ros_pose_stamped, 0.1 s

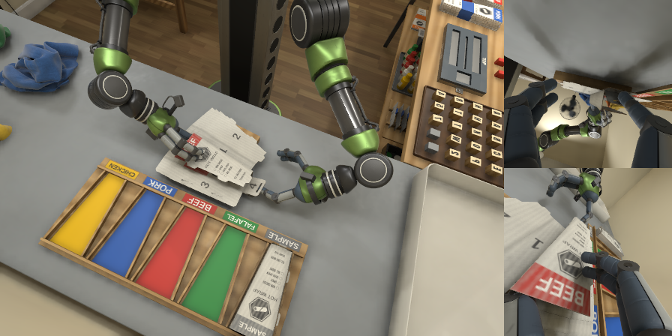R 516 296 83, 4 96 -28, 63 19 75, 35, tips 0 -54 146, 12 -1 140, -12 -2 139. L 422 468 52, 0 -84 -55, 99 9 -15, 90, tips 0 54 146, 12 -52 147, -12 -52 147. Base. Camera 722 564 676, -40 -21 -89, -59 80 7
right_pose: {position: {x: 0.5156, y: 0.2956, z: 0.0833}, orientation: {x: -0.278, y: -0.749, z: -0.572, w: 0.187}}
right_gripper: {position: 0.0355}
right_thumb: {thumb_x: 0.0000, thumb_y: -0.0542, thumb_z: 0.1458}
right_index: {index_x: 0.0115, index_y: -0.0009, index_z: 0.1404}
right_middle: {middle_x: -0.0115, middle_y: -0.0024, middle_z: 0.1391}
left_pose: {position: {x: 0.4217, y: 0.4682, z: 0.0517}, orientation: {x: 0.567, y: 0.673, z: -0.365, w: 0.304}}
left_gripper: {position: 0.0897}
left_thumb: {thumb_x: 0.0000, thumb_y: 0.0543, thumb_z: 0.1458}
left_index: {index_x: 0.0115, index_y: -0.0525, index_z: 0.1470}
left_middle: {middle_x: -0.0115, middle_y: -0.0525, middle_z: 0.1470}
base: {forward: 0.0000, left: 0.0000, turn_left: 0.000}

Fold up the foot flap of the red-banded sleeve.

right_pose: {position: {x: 0.5139, y: 0.2951, z: 0.0794}, orientation: {x: -0.278, y: -0.749, z: -0.572, w: 0.185}}
right_gripper: {position: 0.0447}
right_thumb: {thumb_x: 0.0000, thumb_y: -0.0639, thumb_z: 0.1443}
right_index: {index_x: 0.0115, index_y: -0.0005, index_z: 0.1403}
right_middle: {middle_x: -0.0115, middle_y: -0.0032, middle_z: 0.1386}
left_pose: {position: {x: 0.4247, y: 0.4479, z: 0.0631}, orientation: {x: 0.562, y: 0.658, z: -0.385, w: 0.321}}
left_gripper: {position: 0.0902}
left_thumb: {thumb_x: 0.0000, thumb_y: 0.0539, thumb_z: 0.1459}
left_index: {index_x: 0.0115, index_y: -0.0528, index_z: 0.1470}
left_middle: {middle_x: -0.0115, middle_y: -0.0528, middle_z: 0.1470}
base: {forward: 0.0001, left: 0.0000, turn_left: 0.000}
